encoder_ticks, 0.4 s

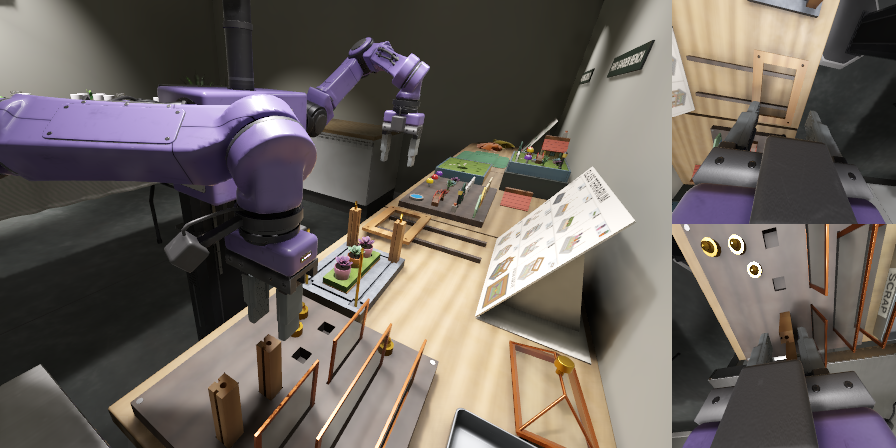R joints 114 71 71 105 -45 -111 -22, 483 -352 121, 0 1 -100, 100 2 0, 38. L joints 166 48 31 123 -22 -93 -16, 393 234 206, 0 0 -100, -100 -2 0, 67. Torso joints 747. Base. Camera 689 -560 392, -47 77 -43, 84 54 7
3342,2851,2855,3238,1534,784,1795,38,3937,2599,2398,3449,1795,993,1866,67,747,0,0,2048

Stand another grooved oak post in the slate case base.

3294,2862,2831,3234,1454,867,1738,38,3937,2599,2398,3449,1796,992,1866,67,747,0,0,2048
